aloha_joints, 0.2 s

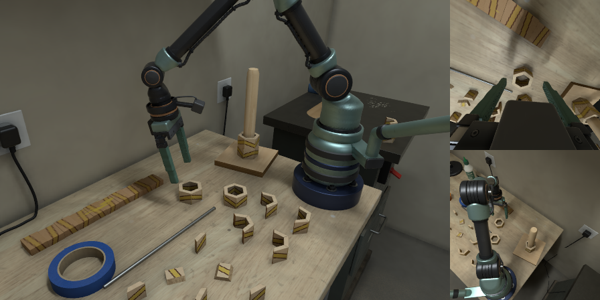R joints 2 31 103 58 20, 379 -15 82, -21 1 -98, -37 -93 7, 80. Camera 380 682 494, -14 -88 -46, -99 14 3
[0.039, 0.549, 1.792, 1.013, 0.343, 1.00]

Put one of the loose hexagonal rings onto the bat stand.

[0.042, 0.552, 1.790, 1.013, 0.347, 1.00]
